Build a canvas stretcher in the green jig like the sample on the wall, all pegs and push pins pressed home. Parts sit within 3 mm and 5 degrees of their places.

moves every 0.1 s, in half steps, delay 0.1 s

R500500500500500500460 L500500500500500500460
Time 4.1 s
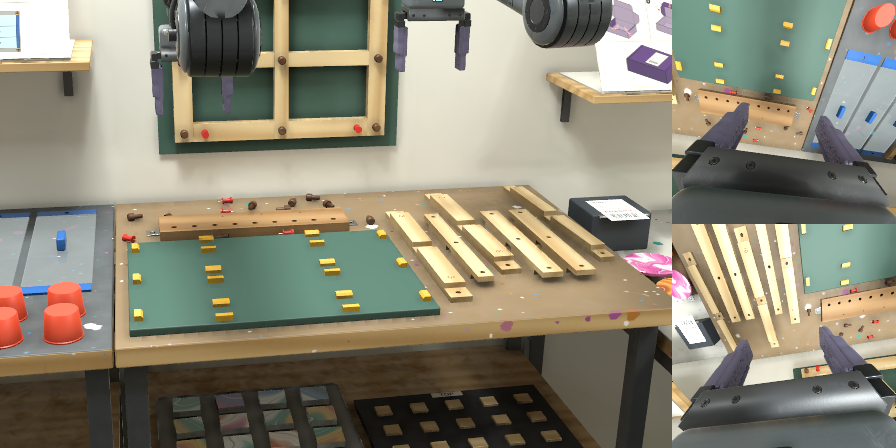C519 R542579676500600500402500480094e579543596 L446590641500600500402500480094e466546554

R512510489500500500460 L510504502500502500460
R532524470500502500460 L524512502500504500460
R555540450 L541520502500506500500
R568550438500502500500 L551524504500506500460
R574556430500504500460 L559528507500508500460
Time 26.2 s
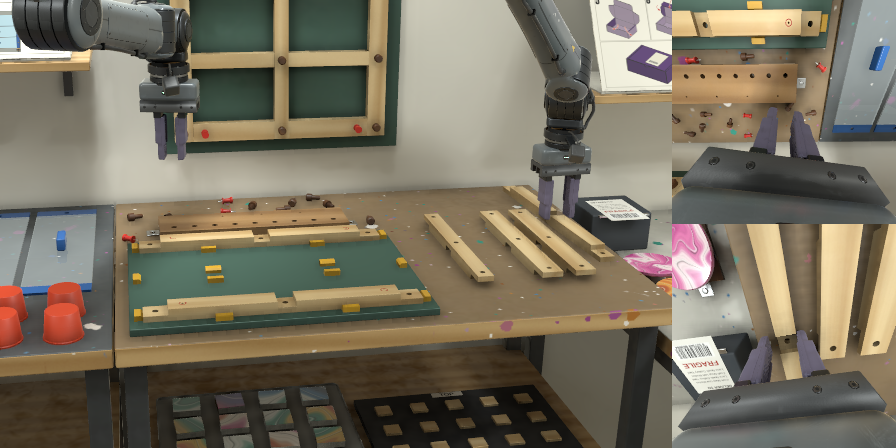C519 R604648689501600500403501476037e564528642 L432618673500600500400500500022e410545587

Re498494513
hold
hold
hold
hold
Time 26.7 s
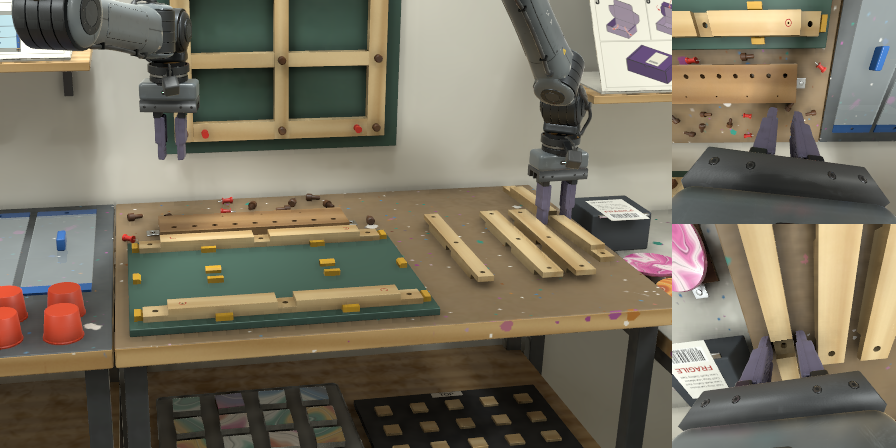C519 R603650689500600500403501476028e563525647 L432618673500600500400500500022e410545587

hold
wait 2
R506484503e505514470
R503472503e511524445
R494470497499498501500e515520444
R489470494e511516445
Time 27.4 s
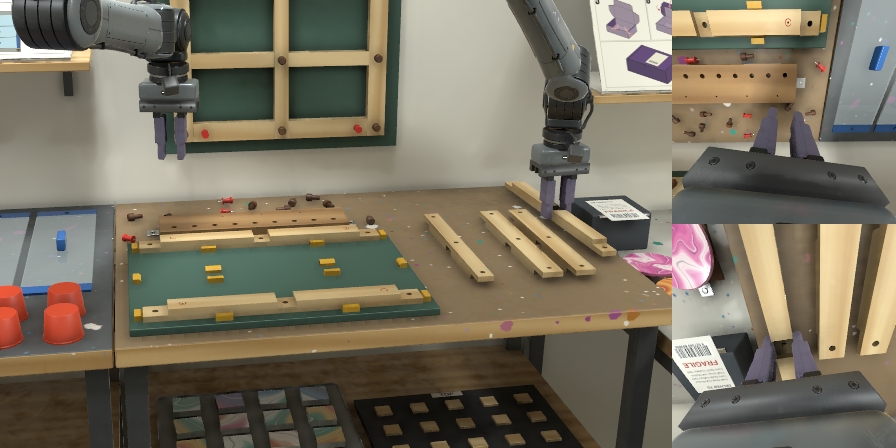C519 R603647689501600500403501476026e564528641 L432618673500600500400500500022e410545587

R472466485501490501500e507522424
R447466468500480500500e504526402
R422476450499472501500e493528394
R402488441500466503500
R391498435501462501500
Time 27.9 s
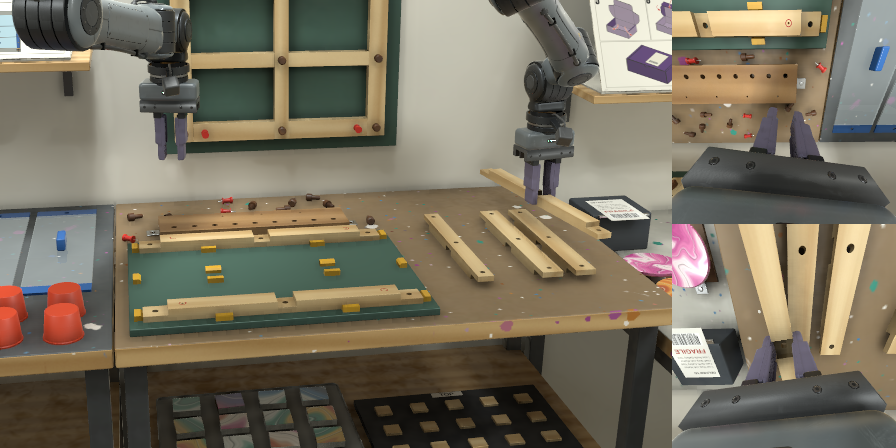C519 R592639683501600500407501463026e565535618 L432618673500600499400500500022e411545587

R388502432500462500500
R390502434499462501500
R391500435499460501500
R391500435500460500500
R391500435500462500500
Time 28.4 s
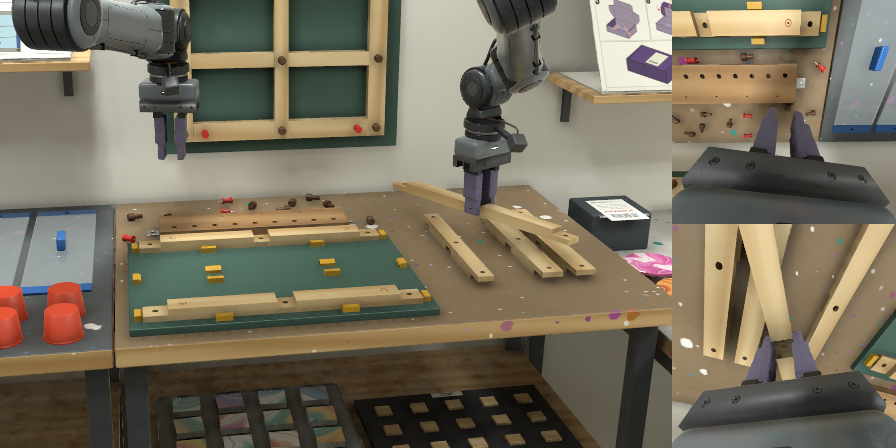C519 R562638665500600500427500432026e561536594 L432618673500600499400500500022e410545587

R390500434501462501500
R388500435501462501500
R390502434499462501500
R391500435499460501500e507492490
R393500437500460500500e508494500
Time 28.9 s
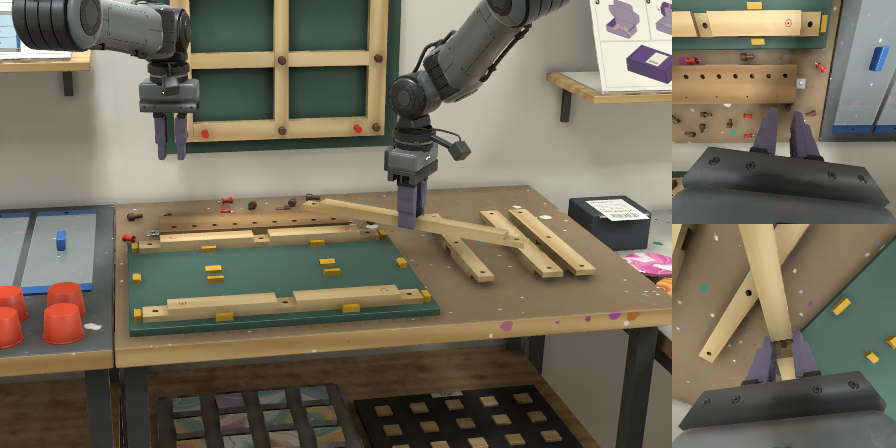C519 R531639647500600500456500410026e562532583 L432618673500600499400500500022e410545587

R390500434501462501500
R388500435501462501500
R390500434500462500500
R390500434499462501500
R391502432499460501500
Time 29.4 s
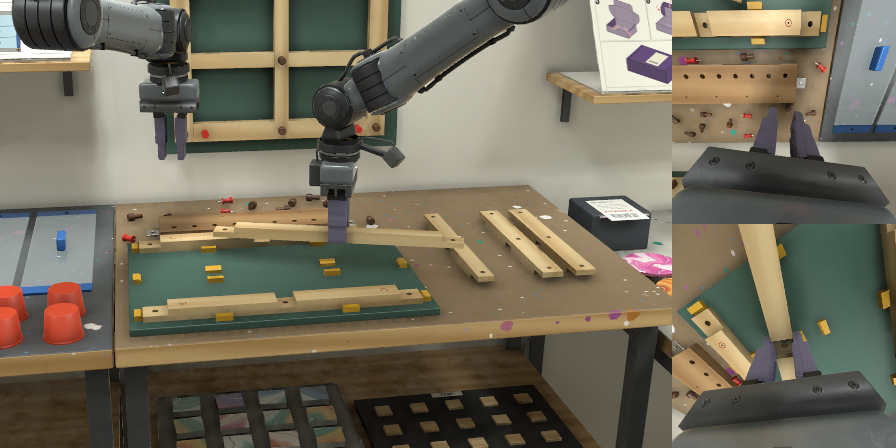C519 R501639630500600501492501400026e563533588 L432618673500600500400500500022e410545587

R405506441500466500500
R427510456500476500500
R458508474499484501500
R485502490
hold
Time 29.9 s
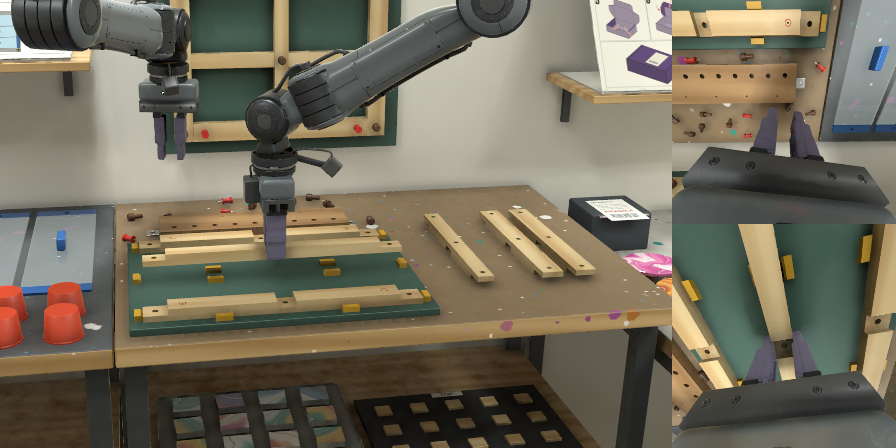C519 R479640617500600500519500402026e555539598 L432618673500600500400500500022e410545587

hold
R499502499
R500512500500500497500
R501522501502502496500
R501522501502502496500
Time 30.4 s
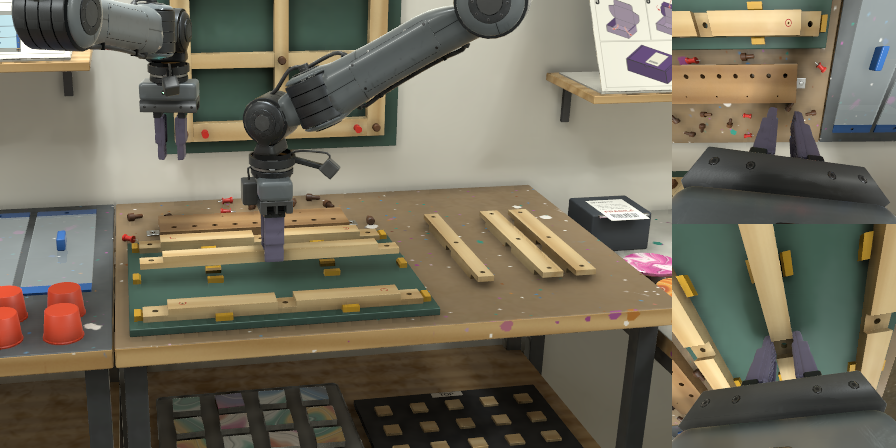C519 R479642616500600500520500402026e553540598 L432618673500600500400500500022e410545587

R501518499
R499512499
R499508499
R497504500
R496502498500500500500
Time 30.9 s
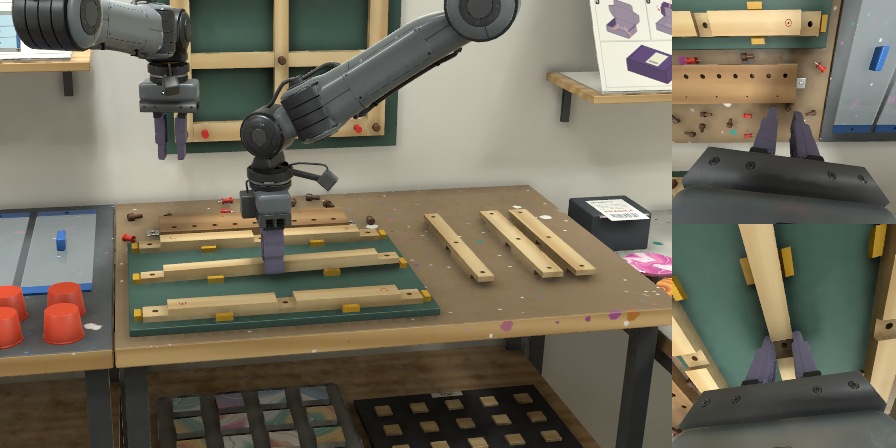C519 R479646616502600500519500402026e551541599 L432618673500600500400500500022e410545587

R496504498
R496506496500500503500
R497506497
R497504497499500501500
hold
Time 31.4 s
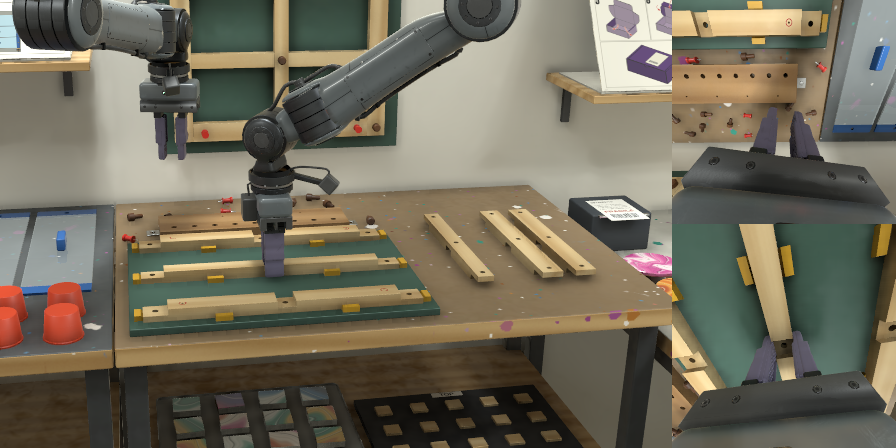C519 R479647616501600501519500402026e551541598 L432618673500600500400500500022e410545587

R497504497500500503500
hold
hold
R497504497499500501511
hold
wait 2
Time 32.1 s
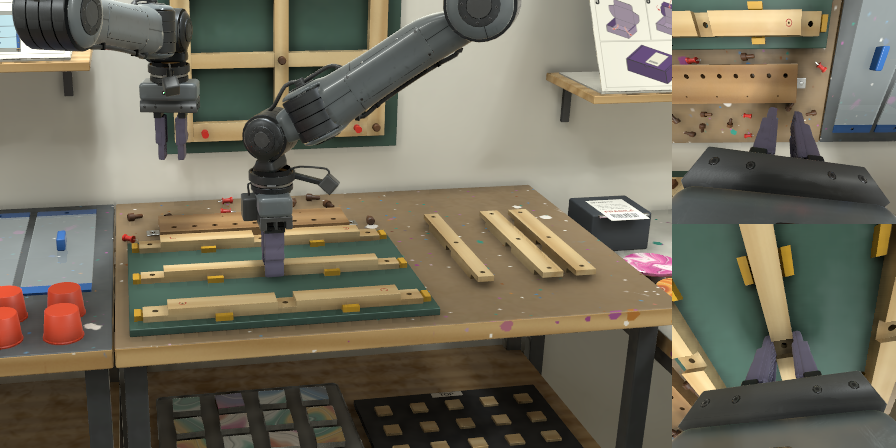C519 R479647616501600500519500402026e551541598 L432618673500600500400500500022e410545587

hold
hold
R500496500
R500472500
R511450503500506500500
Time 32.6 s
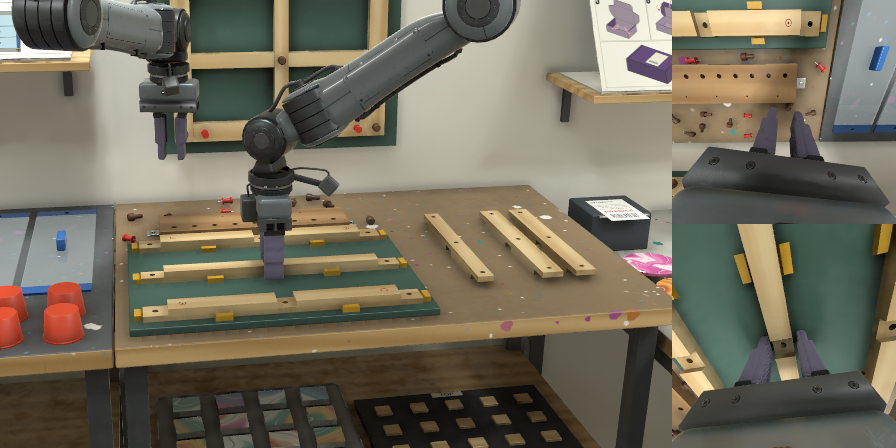C519 R478647616500600500519500402037e550541598 L432618673500600500400500500022e410545587

R545450515500526500500
R580464529500546500500
R602480535500558500500
R608490535500564500500
R608496538500566500500
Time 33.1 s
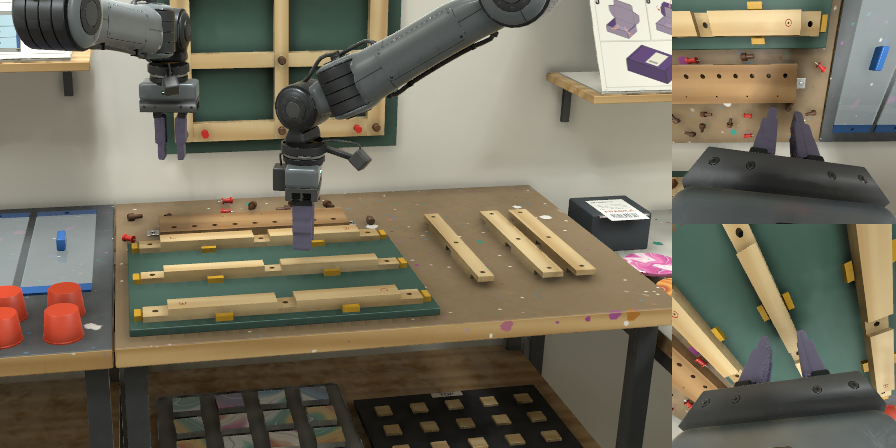C519 R493637621500600499489499401037e563534588 L432618673500600500400500500022e411545587

R608498538501564499500e493472423
R612498539501564499500e479478432
R612496539501566499500
R612496539501566499500
R611498538500564500500
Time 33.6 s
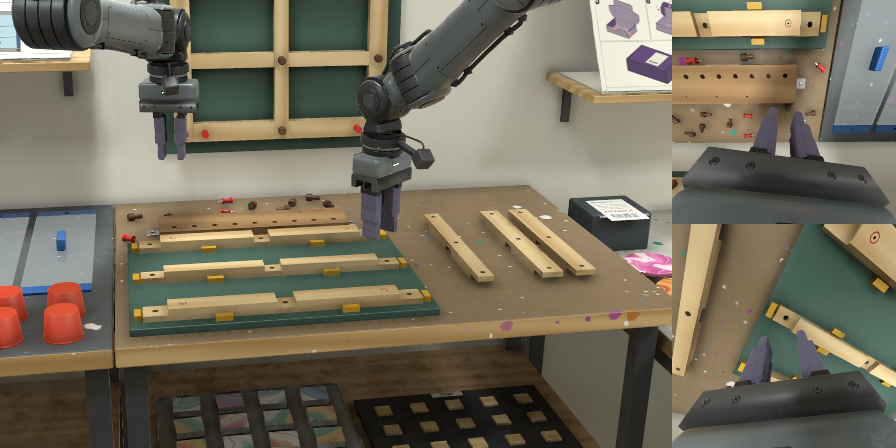C519 R523636631500600500433500426037e560527569 L432618673500600499400500500022e411545587

R612500537500564500500
R607504536500562497500
R583514529500548497500
R556522521500532500500
R529516511500516500500
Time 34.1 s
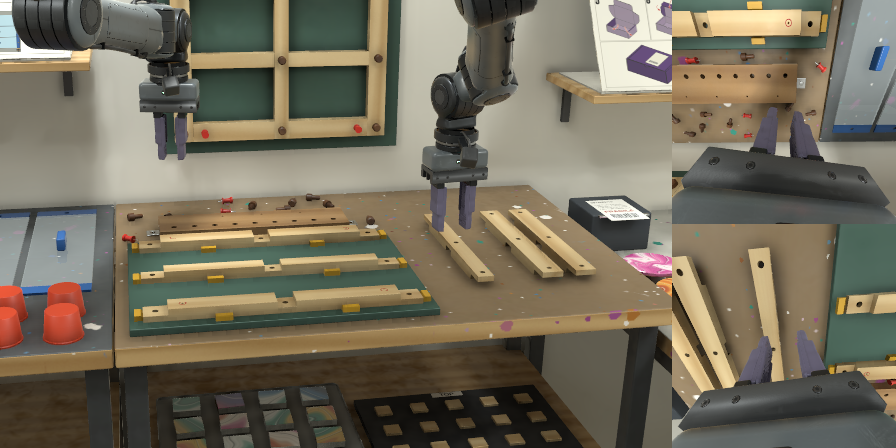C519 R551637639500600500404500473037e548531568 L432618673500600500400500500022e411545587

hold
hold
hold
R501518501
R501536501
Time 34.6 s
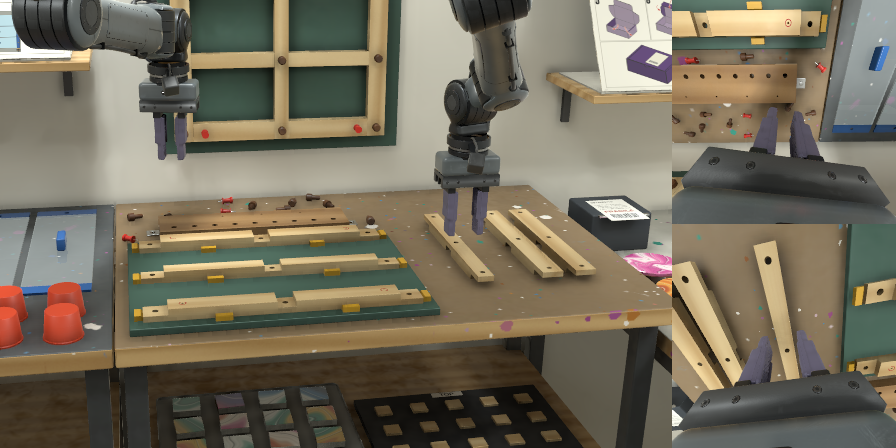C519 R555639641500600500402500480037e548533570 L432618673500600500400500500022e410545587

R499538501
R499534499
R500530500
R501526501501500499463
R500514500
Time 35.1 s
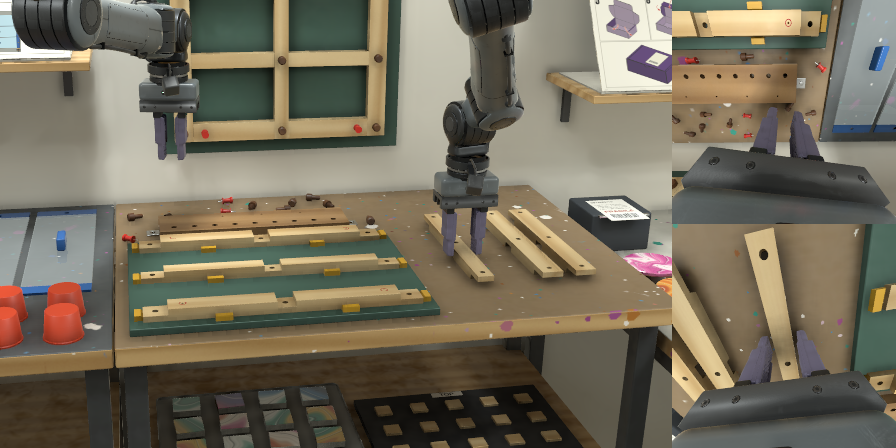C519 R555648641500600500402500480037e549535575 L432618673500600500400500500022e410545587

R499504499
hold
hold
hold
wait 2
R500470500
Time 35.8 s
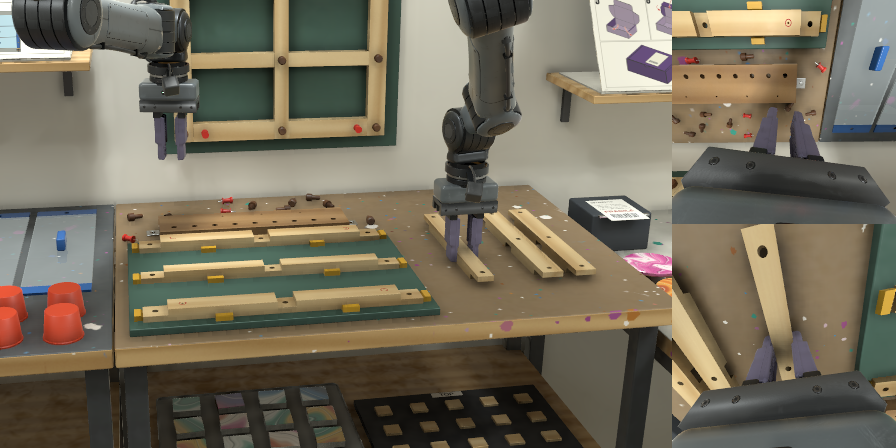C519 R555650641501600500402501480025e549535575 L432618673500600500400500500022e410545587

R493444498
R464440482
R430450467
R399470452
R381490445
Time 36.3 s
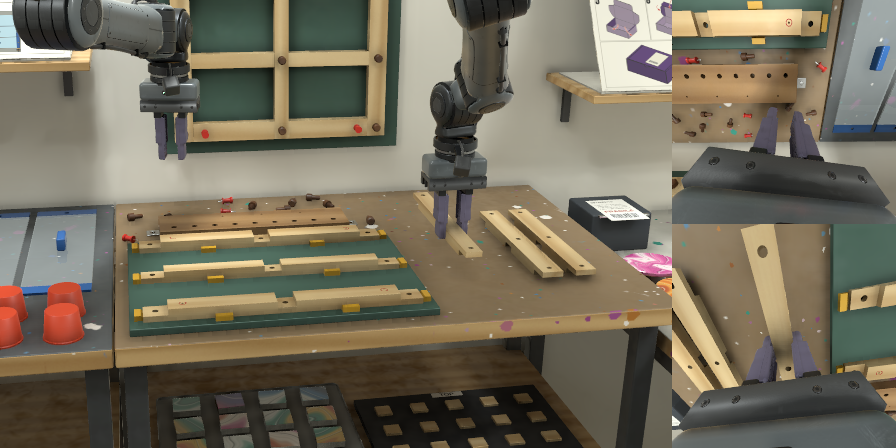C519 R547638638501600500402501480025e546531566 L432618673500600500400500500022e411545587

R373500442
R374500440
R375500442
R375502442
R373502442
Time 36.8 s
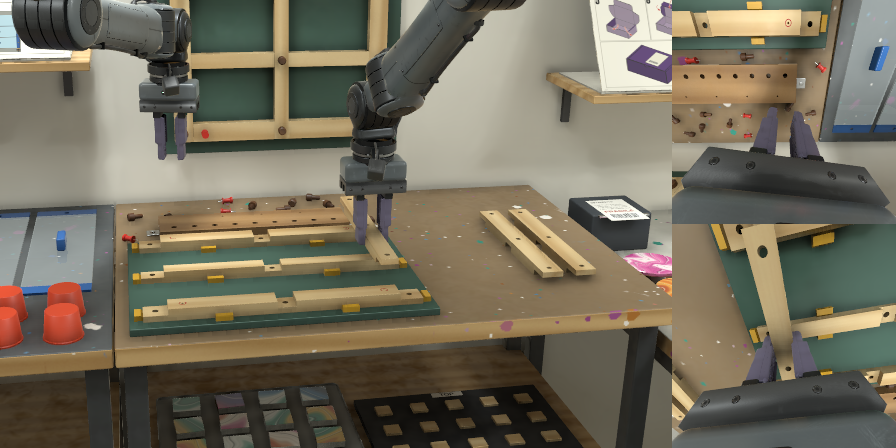C519 R513637622501600500402501480025e545526559 L432618673500600499400500500022e410545587

R378502445
R402506455
R429510469
R462506484
R489502494499500501500
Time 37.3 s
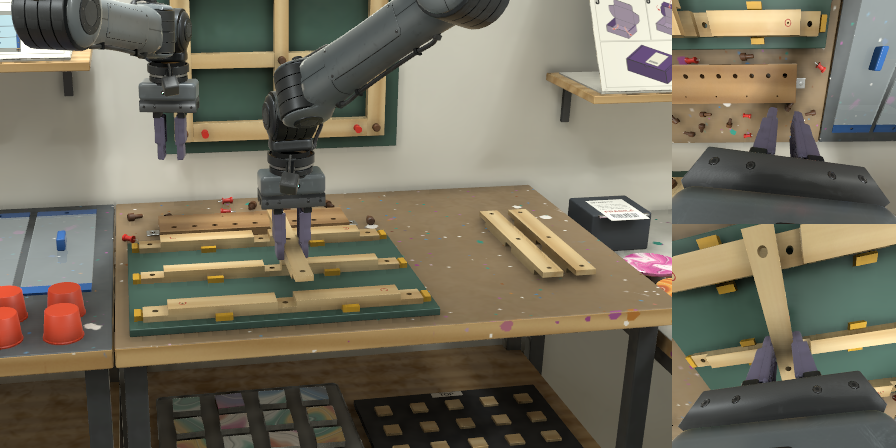C519 R484639609501600501402501480025e538531563 L432618673500600500400500500022e410545587

R500500500
hold
R499502501501500499500
R501512501509500486500
R506520503515500475500
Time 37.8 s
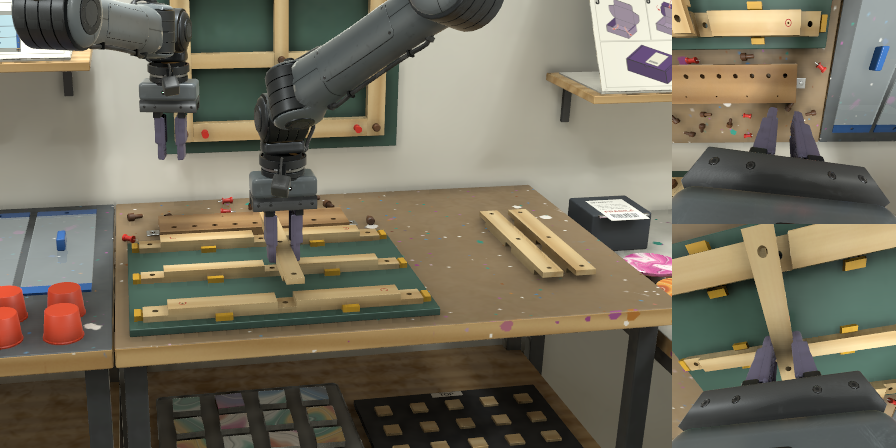C519 R483639609501600500402501480025e537532563 L432618673500600500400500500022e410545587

R504516502512500480500
R503510500
R504506496
R502504496
R499504496
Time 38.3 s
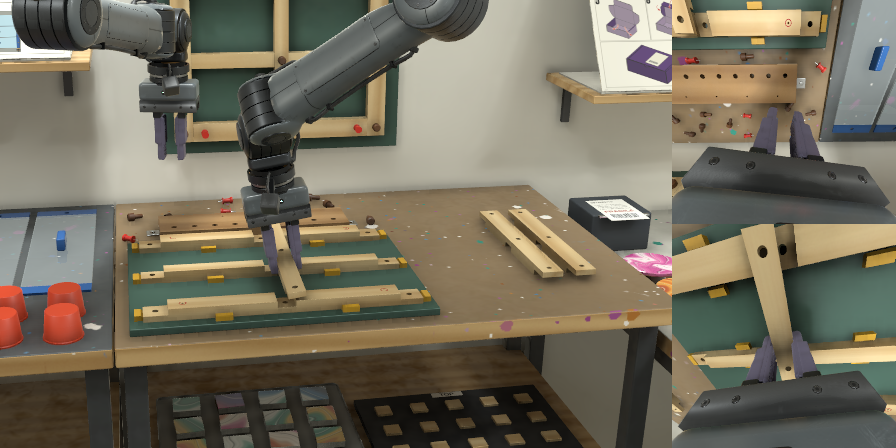C519 R484643609513599508403514481025e533536569 L432618673500600500400500500022e410545587

R499506499
R497506500
R494506503
R491506505
R491506503
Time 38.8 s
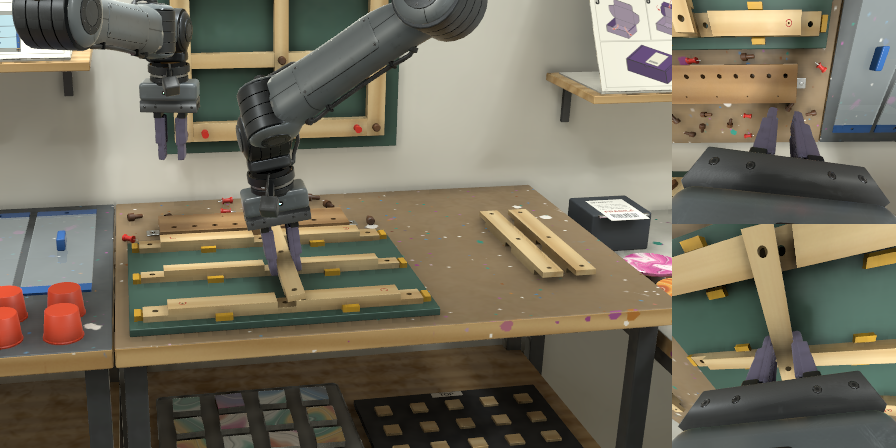C519 R483643609513599508403514481025e533536569 L432618673500600500400500500022e411545587

R493502498500500500500
R493502496
R493502493
R496502496499502501500
R497504497497502500500
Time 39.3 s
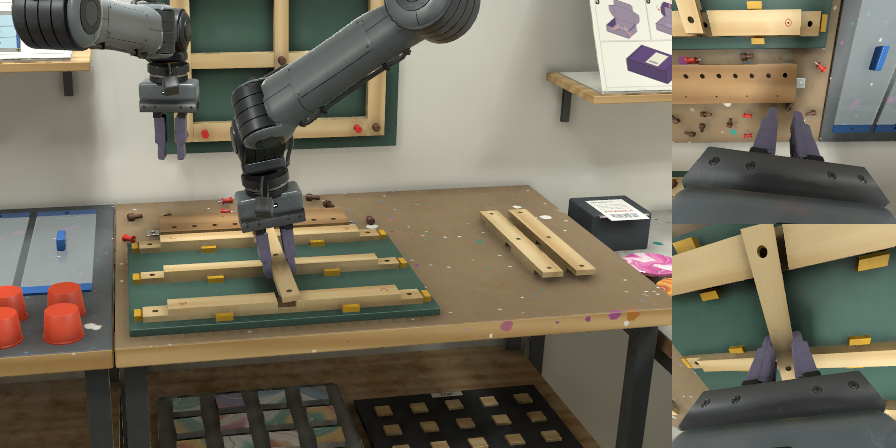C519 R482644608513599507403514481025e531536569 L432618673500600500400500500022e410545587

R499504499496502498500
R499506499496502498500
R500508500497500500500
R499504501
R494504503499498501500
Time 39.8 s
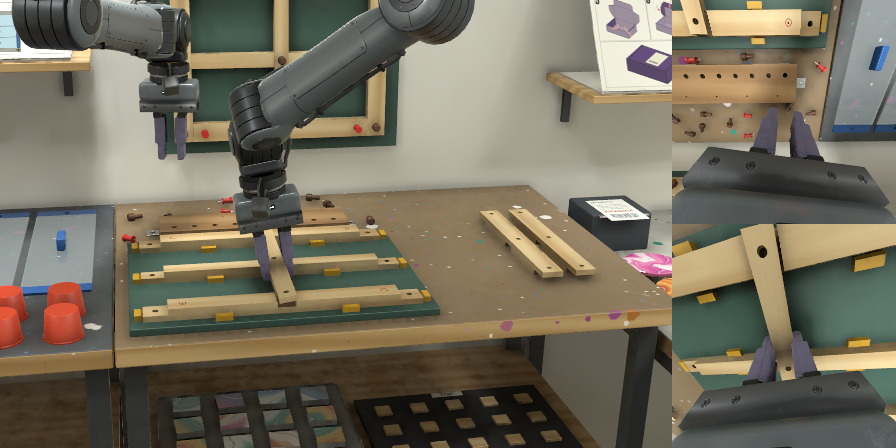C519 R481645608514599503403514482025e529537570 L432618673500600500400500500022e410545587

R490504501
R490506498499498501500
R493508498498498507500
R494506500497500517500
R496506498497500520500
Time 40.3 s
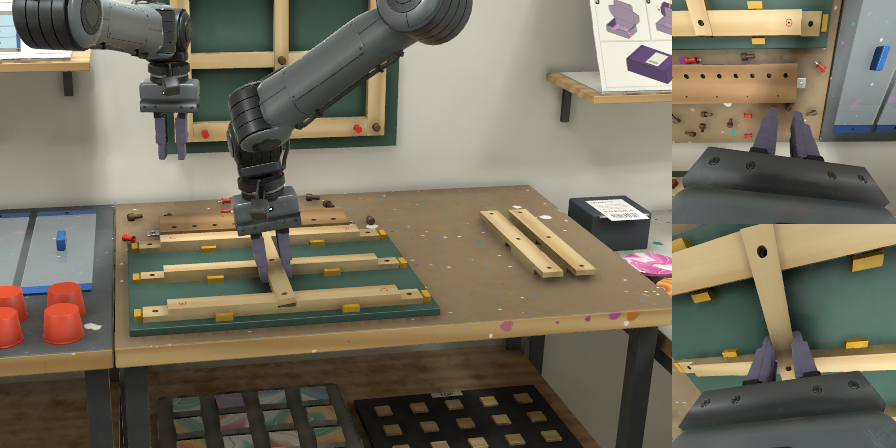C519 R480646608512599503403512480025e529537570 L432618673500600500400500500022e410545587

R499506499497500517500
R500504500
hold
hold
R500504500500500500512
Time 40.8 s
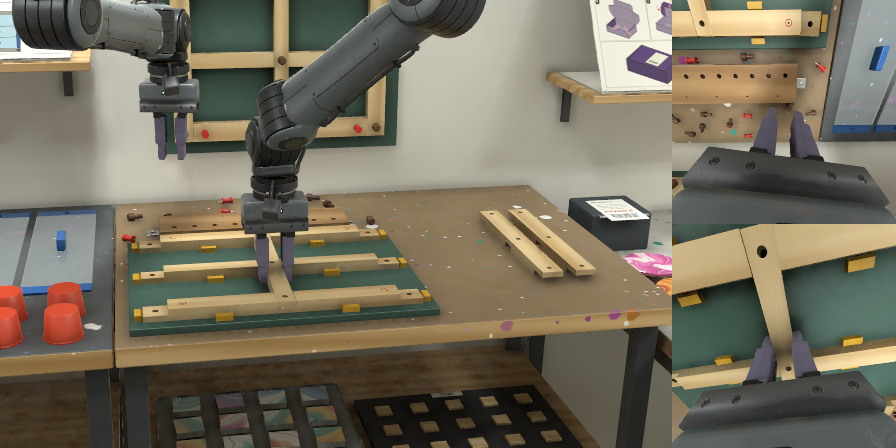C519 R480647608500600500402500480025e532534566 L432618673500600500400500500022e410545587

hold
hold
hold
hold
R501500501
R501484501
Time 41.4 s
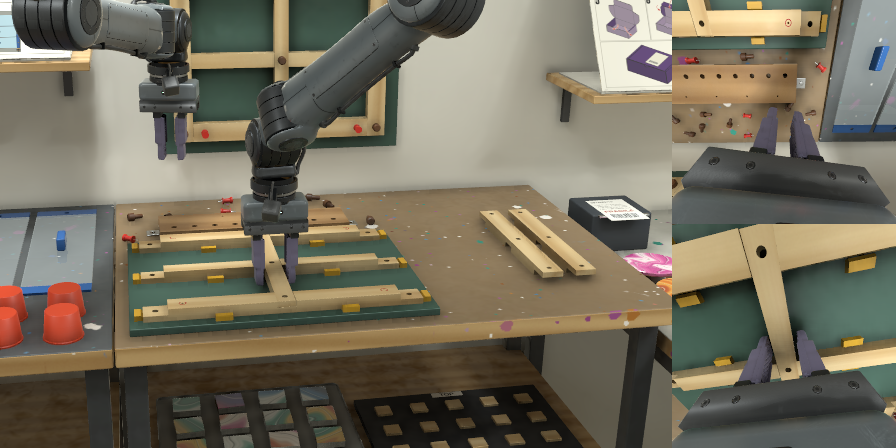C519 R480648608500600500402500480037e532534566 L432618673500600500400500500022e410545587

R504458502
R528448509500500500508
R567456524
R597472538
R608488541
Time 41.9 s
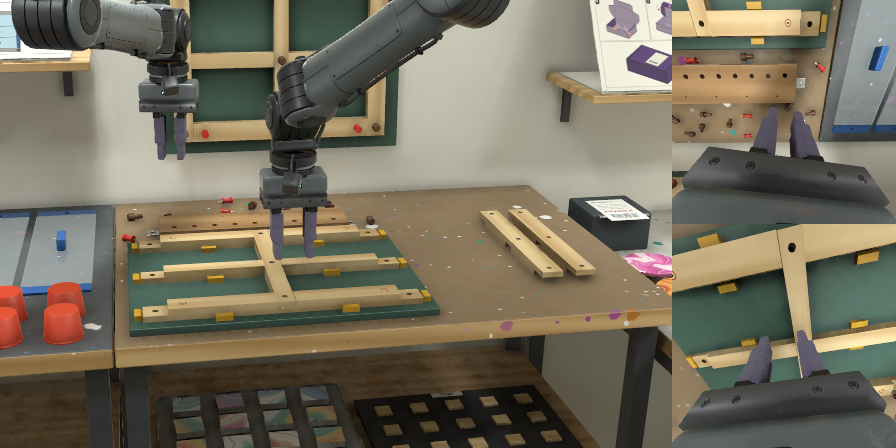C519 R489637611500600500402500480044e539531562 L432618673500600500400500500022e411545587

R609496542
R611498544
R611498544
R609498542
R609498542
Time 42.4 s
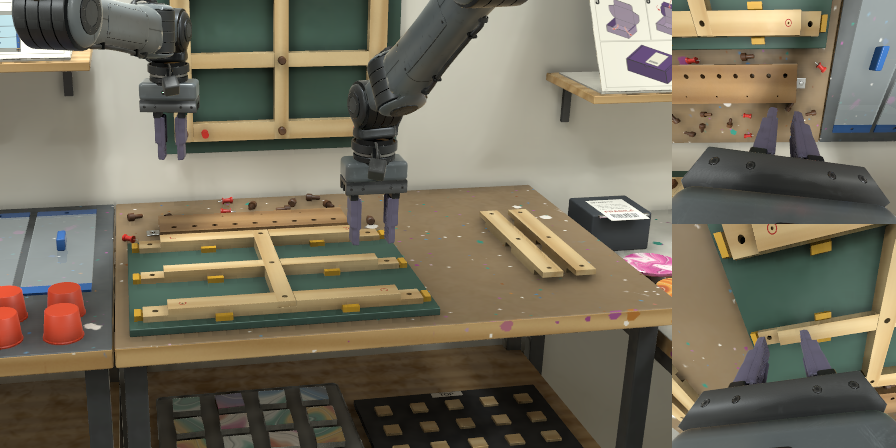C519 R520636623500600500402500480045e546525557 L432618673500600500400500500022e411545587

R609498542
R609496542
R611496544
R611498544
R609498545
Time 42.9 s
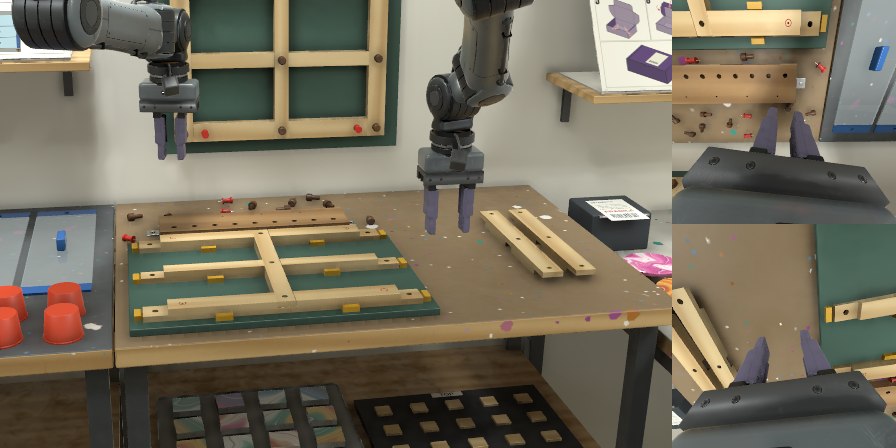C519 R550635634500600500402500481045e548528562 L432618673500600500400500500022e410545587

R608500544
R609502542
R595510536
R570520527
R539520515
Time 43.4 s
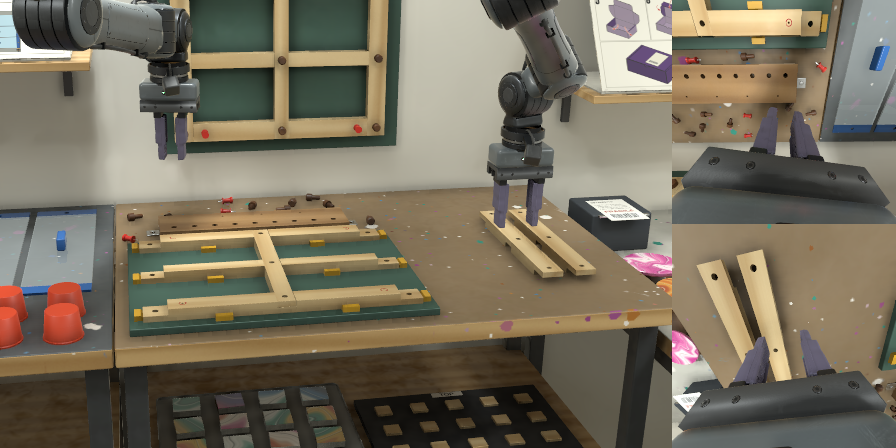C519 R578637645500600500402500480045e558532577 L432618673500600500400500500022e410545587

R517510506
hold
hold
hold
R500518500
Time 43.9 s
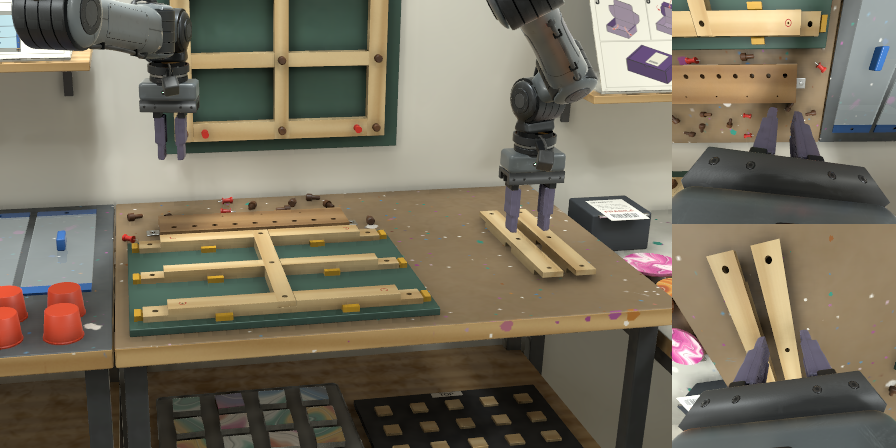C519 R582639646500600500402500480045e560532581 L432618673500600500400500500022e410545587

R500536500
R499538501
R499534501
R500530500
R501524501500500500460
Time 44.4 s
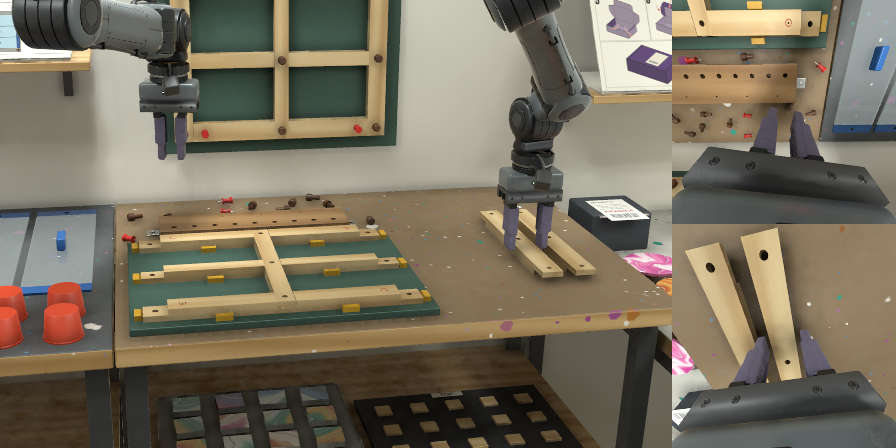C519 R582648646500600500402500480045e560534585 L432618673500600500400500500022e410545587

R501514501500500500460
R501504499499500499460
hold
hold
R500500500500500500466
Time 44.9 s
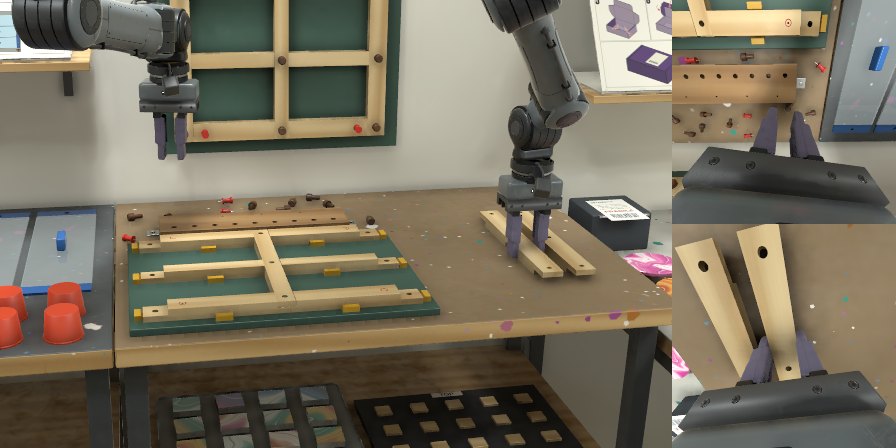C519 R582650646500600500402500480034e560535587 L432618673500600500400500500022e410545587

hold
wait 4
R499472501
R493444498
R468438481
R436448465
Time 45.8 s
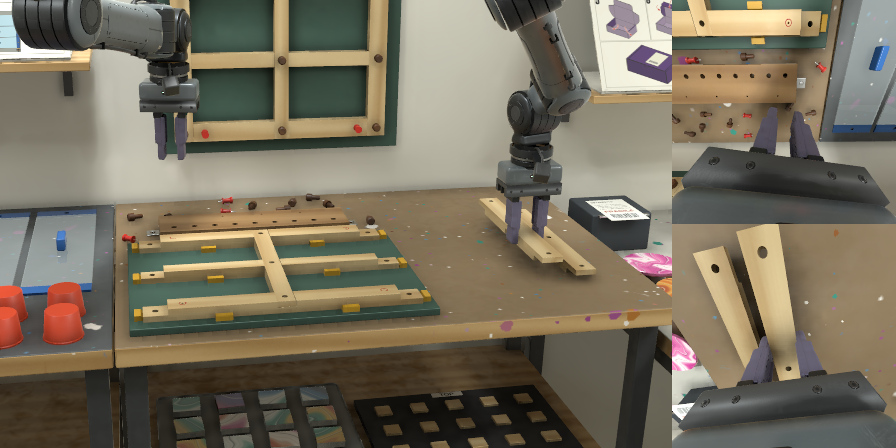C519 R581642646501600500402501480033e560533583 L432618673500600500400500500022e410545587

R404472448
R387490439
R379498433
R379500433
R378502436
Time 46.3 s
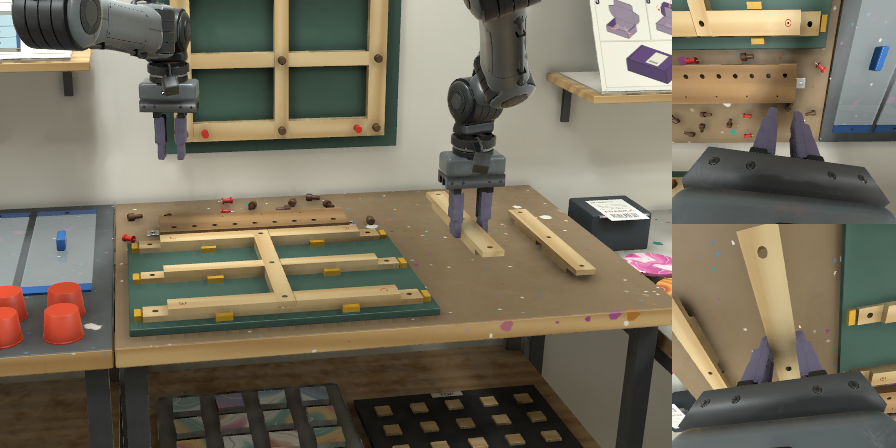C519 R552637631501600499402501480033e550528563 L432618673500600499400500500022e410545587

R384502439
R406506448
R432510463
R465508481
hold
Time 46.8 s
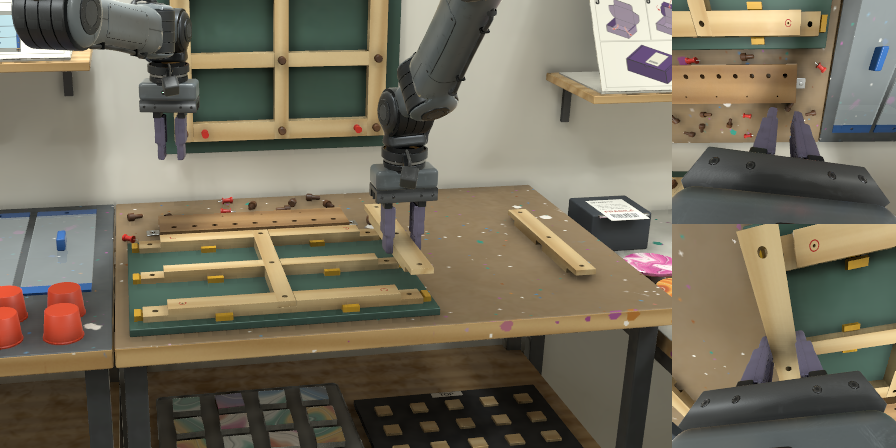C519 R527638617501600500402500480033e546522554 L432618673500600499400500500022e410545587

hold
R501500501
hold
hold
hold
R501500501
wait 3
R501514501507500502500
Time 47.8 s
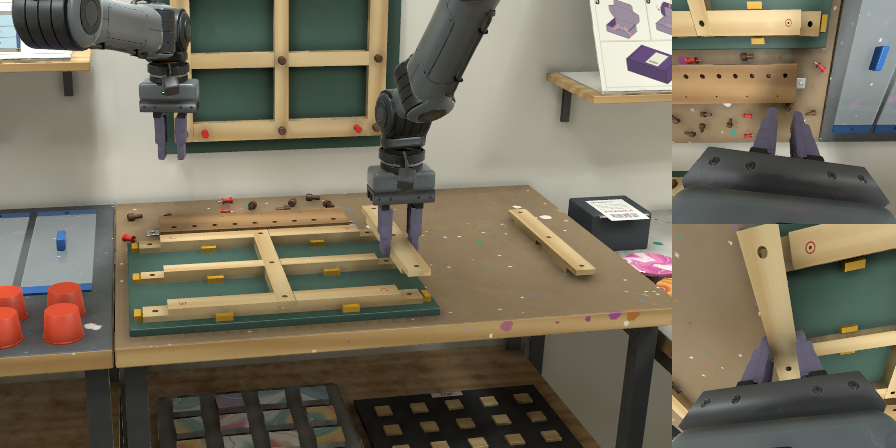C519 R527639617500600500402500480033e545522554 L432618673500600500400500500022e411545587

R501528501511500503500
R501526501
R500518500
R500512497
R500508494
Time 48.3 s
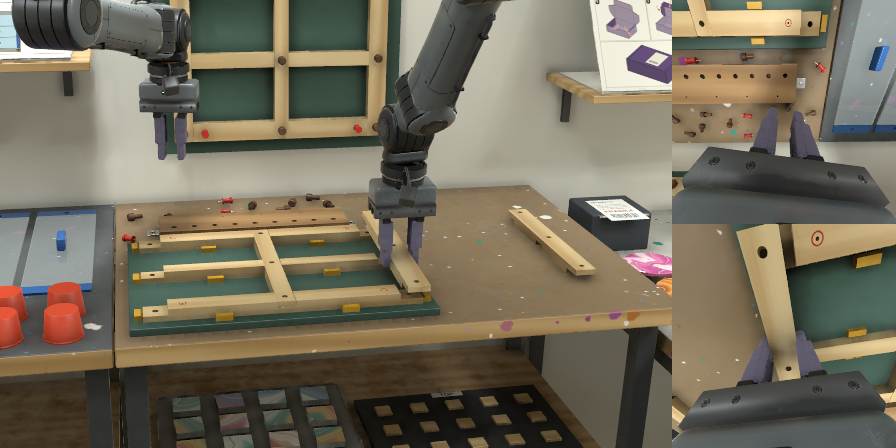C519 R527644618499600505402500480033e545523555 L432618673500600500400500500022e410545587

R500506497
R500506500
R497504503
R494502503
R493502504
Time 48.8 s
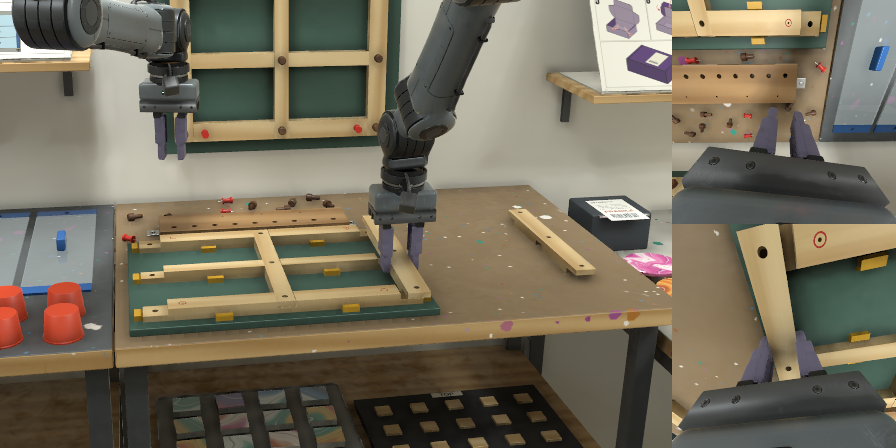C519 R527645617499600505402500480033e545524556 L432618673500600500400500500022e410545587

R491504503
R493502498500500500500
R494500494500500500500
R497502494
R499504496497500500500
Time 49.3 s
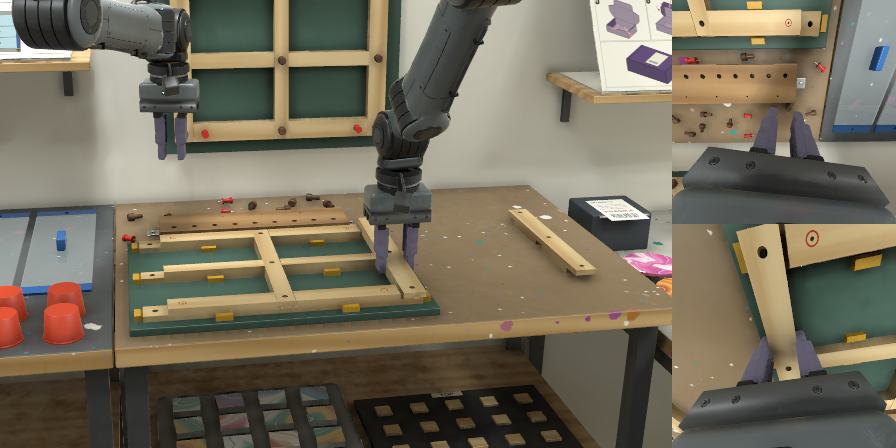C519 R525646617499600504402500480033e545525556 L432618673500600500400500500022e410545587

R497504500496500498500
R496504501496500498500
R496504501
R497504503
R497504503500502500500
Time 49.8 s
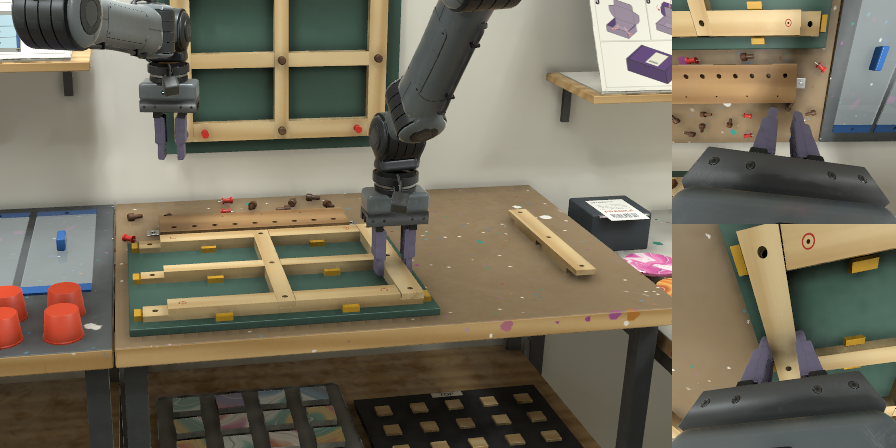C519 R525647617500600500402500480033e544526558 L432618673500600500400500500022e410545587

hold
R499502501500500500500
hold
R500504500500500500512
hold
hold
